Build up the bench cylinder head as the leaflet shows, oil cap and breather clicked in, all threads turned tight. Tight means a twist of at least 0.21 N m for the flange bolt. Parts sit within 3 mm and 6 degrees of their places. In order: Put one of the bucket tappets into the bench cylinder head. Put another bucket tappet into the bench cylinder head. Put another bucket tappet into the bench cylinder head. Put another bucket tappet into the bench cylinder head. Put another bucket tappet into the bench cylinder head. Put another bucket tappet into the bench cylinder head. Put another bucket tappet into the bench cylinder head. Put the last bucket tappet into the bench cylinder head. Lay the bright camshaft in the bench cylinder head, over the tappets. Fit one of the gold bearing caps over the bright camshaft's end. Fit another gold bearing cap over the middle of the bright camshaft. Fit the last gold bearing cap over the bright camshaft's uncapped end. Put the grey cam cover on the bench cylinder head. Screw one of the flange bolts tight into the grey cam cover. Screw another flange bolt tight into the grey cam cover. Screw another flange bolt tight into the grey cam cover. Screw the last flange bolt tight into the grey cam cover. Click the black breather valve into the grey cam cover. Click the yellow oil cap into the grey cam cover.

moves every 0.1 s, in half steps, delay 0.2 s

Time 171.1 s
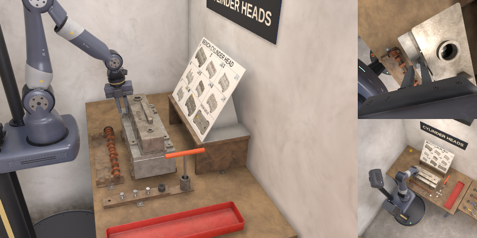C530 R440668561509600502595490530018e383546539

R503504499490386497500
R504506500490386497500
R504510500488388496500
R504510500491398495500
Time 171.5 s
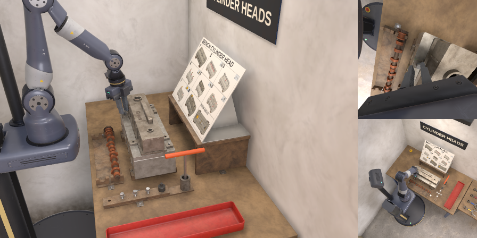C530 R440669561509600503539494592018e384546539

R502506501495436497500
R500502500
R498500499500496500500
hold
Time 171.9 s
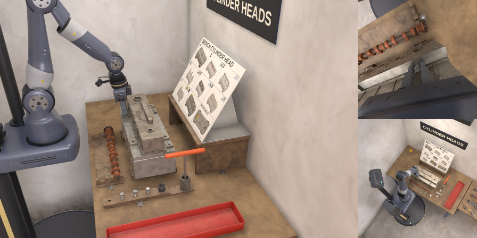C530 R441670562510600502481499598018e385547540

hold
R501500498500502500482
hold
hold
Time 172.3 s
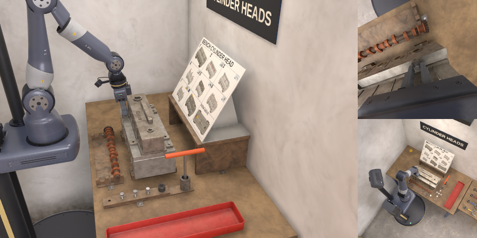C530 R441670561509600503481499598018e385547540

hold
R501500498500508500500
R501500498504546502500
R501500498508588502500
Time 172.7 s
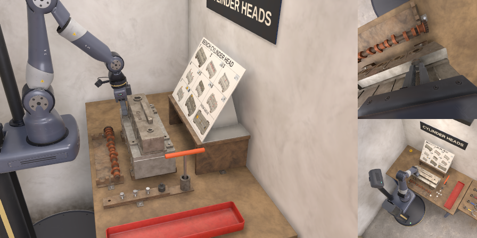C530 R441670561509600502482499598013e385547540

R501500498511606501500
R501500498513610502500
R501500498512610504500
R498500499512612504500
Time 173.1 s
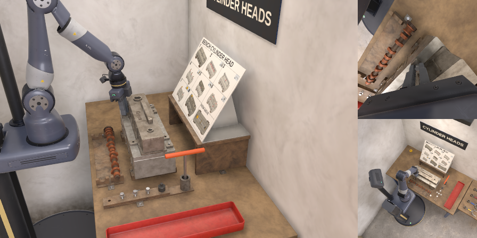C530 R441670561510600502544494589012e386547540

R500500500513612502500
R500500500513612502500
R500500500511612501500
R500500500512610499500
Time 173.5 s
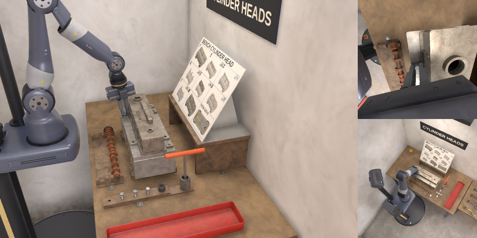C530 R441671561508600502596492526012e386547540

R500500500512610499500
R501500498512612499500
R501500498511612501500
R501500498511610501500
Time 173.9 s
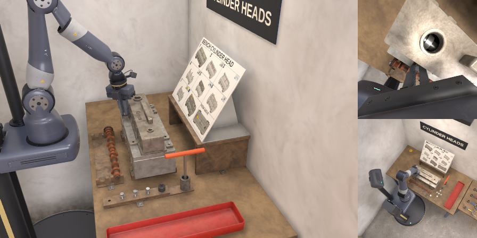C530 R441671561509600502583494445011e386547540

R501500498510610503500
R501500498512612504500
R501500498513610502500
R501500498513612502500
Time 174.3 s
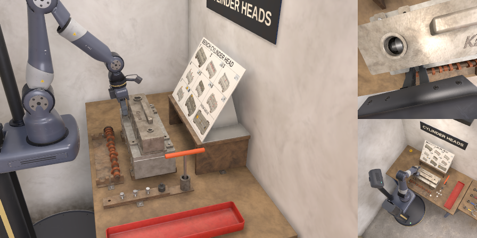C530 R441671561509600502515500401011e386547540

R501500498513614502500
R501500498513610502500
R501500498513610502500
R501500498513612502500
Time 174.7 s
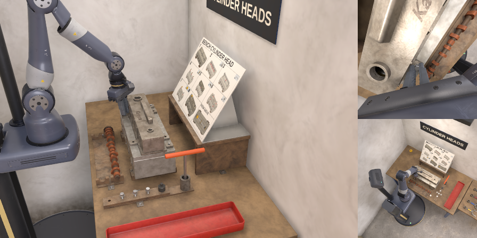C530 R441671562509600501436507423012e386547541

R501500498513612500500
R501500498512612499500
R501500498512612499500
R499500497511612501500
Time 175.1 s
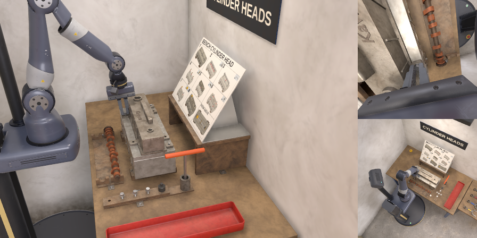C530 R441671562508600502400508496012e386547540

R499500497511612501500
R499500497509602500500
R499500497506564501500
hold
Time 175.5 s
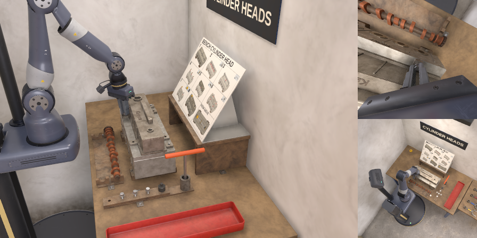C530 R441671562509600503431504572011e386547540

R499500497500504500500
hold
hold
R499500497500498500510
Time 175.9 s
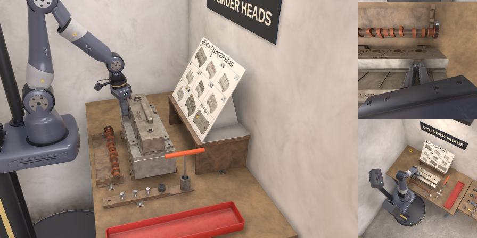C530 R441671562509600503446503584011e386547540

R499500497500498500507
hold
hold
hold
hold
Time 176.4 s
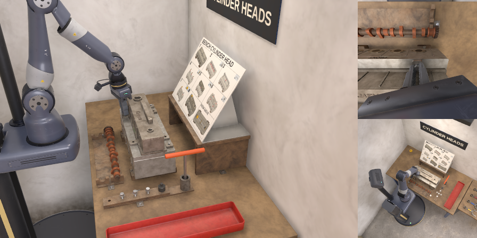C530 R441671562509600503446503584011e386547540

R500498500498492499500
R498492499495454497500
R496488498492412498500
R495488497490392497500
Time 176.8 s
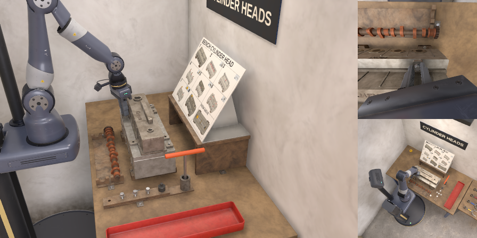C530 R441671561509600502440504580018e385547540

R495492497490388497500
R496494498490388497500
R498498499490390497500
R501500498490388497500
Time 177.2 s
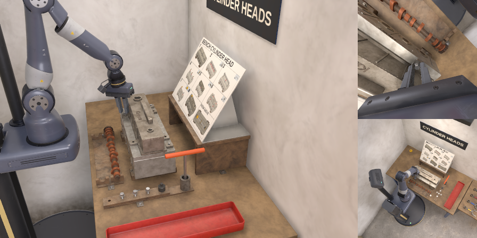C530 R440669561509600502401509513018e383546539

R501500498490390497500
R500498500490390497500
R498498499488390496500
R498500499488388496500
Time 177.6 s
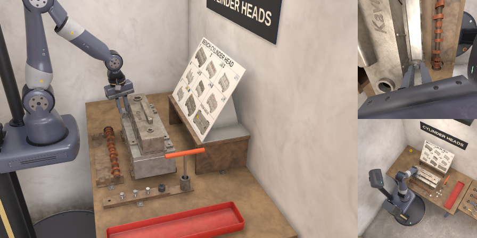C530 R440668561509600503424509435018e383546539

R500500500490388497500
R501500498490388497500
R501500498490390497500
R498500499490390497500
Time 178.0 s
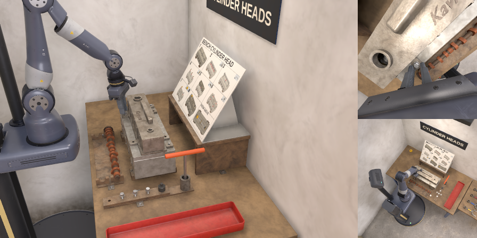C530 R440668561509600502500503400018e383546539

R500500500490388497500
R501498498490390497500
R501498498488390496500
R498500499488390496500
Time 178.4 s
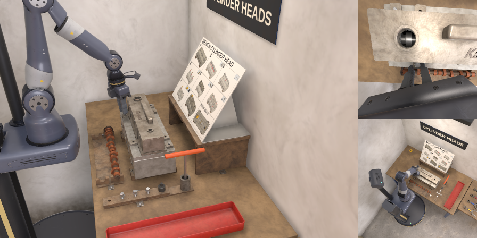C530 R440668561509600503574495433018e383546539

R498500499490388497500
R499500497490390497500
R501500498490388497500
R500500500490390497500
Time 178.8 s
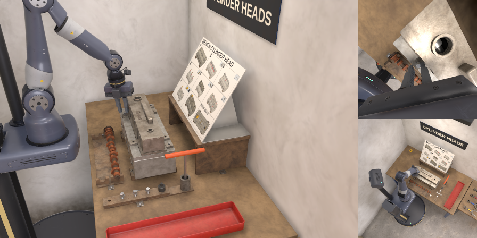C530 R440668561509600503599491510018e383546539

R500500500490388497500
R503502499488388496500
R504506500488388496500
R504510500490390497500
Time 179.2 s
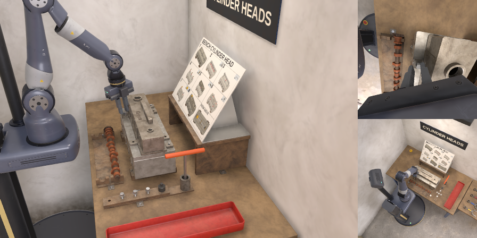C530 R440669561509600502558493581018e384546539

R504510500492394498500
R503506499495436497500
hold
R498500499500496500500
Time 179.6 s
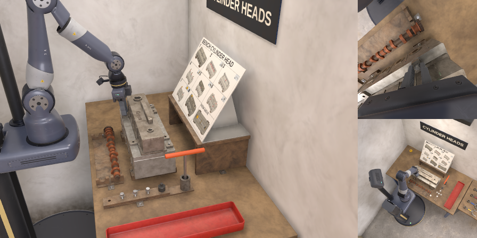C530 R441671561509600502485499599018e386547540

hold
hold
R500498500500502500482
hold
